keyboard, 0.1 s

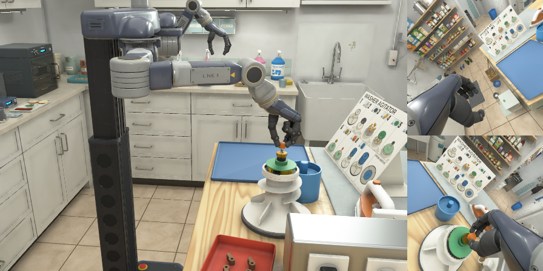R 223 381 1005, -1 100 0, 97 1 25, 11, tips 14 34 124, 23 61 125, 5 60 126, -10 43 56, -22 42 51. L 69 229 1782, 0 100 0, -99 0 11, 40, tips 15 -19 124, 21 -74 125, 4 -75 125, -12 -75 122, -27 -77 109. Base. Camera 635, 0 34 94, 100 0 0

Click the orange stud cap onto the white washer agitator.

R> f2 x11
